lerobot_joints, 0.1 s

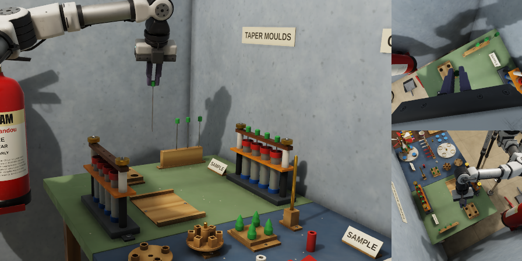R joints -36 111 84 79 93 99 94, 863 -8 1090, 28 27 -92, 68 -73 -1, 12. Torso joints 616. Base. Camera -181 -710 1237, 86 46 -23, 48 -88 3
{"j1.pos": -35.5, "j2.pos": 110.7, "j3.pos": 84.1, "j4.pos": 79.4, "j5.pos": 93.4, "j6.pos": 98.7, "j7.pos": 94.1, "grip.pos": 11, "t1.pos": 615.8, "forward.pos": 0.0, "left.pos": 0.0, "turn_left.pos": 0.0}

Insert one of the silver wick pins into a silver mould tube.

{"j1.pos": -41.4, "j2.pos": 112.9, "j3.pos": 79.7, "j4.pos": 90.5, "j5.pos": 89.1, "j6.pos": 101.5, "j7.pos": 87.6, "grip.pos": 0, "t1.pos": 615.8, "forward.pos": 0.0, "left.pos": 0.0, "turn_left.pos": 0.0}
